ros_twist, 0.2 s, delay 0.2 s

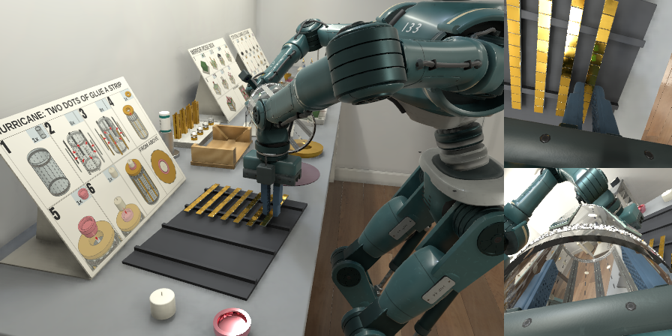R 389 -22 187, -25 97 -2, 86 22 -46, 82. L 396 186 35, -1 0 -100, -94 35 1, 12. Base. Camera 397 949 459, 5 -92 -40, -100 -5 0

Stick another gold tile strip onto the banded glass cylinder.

right_twist: {linear: {x: 0.000, y: 0.000, z: 0.000}, angular: {x: 0.00, y: 0.00, z: 0.00}}
right_gripper: {position: 0.110}
left_twist: {linear: {x: -0.066, y: 0.029, z: 0.226}, angular: {x: -0.12, y: -0.02, z: -0.87}}
left_gripper: {position: 0.007}
cmd_vel: {linear: {x: 0.000, y: 0.000}, angular: {z: 0.00}}
